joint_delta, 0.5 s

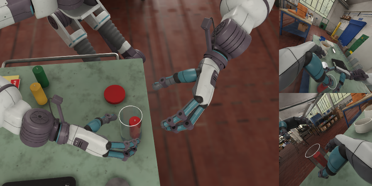R joints 118 110 -96 122 149 -25 0, 555 -442 70, 19 86 -48, 98 -22 0, 93, tips 21 1 153, 30 115 155, 6 115 155. L joints 139 13 -98 93 132 -21 39, 642 -368 223, -56 -66 -49, -77 64 1, 100, tips 21 3 153, 30 -118 155, 6 -118 155. Torso joints 288. Camera 833 -713 845, -35 44 -83, 77 63 1

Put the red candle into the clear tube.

R506534578440509381533501t500500500i500500500m500501500 Lt500500500i500500500m500500500
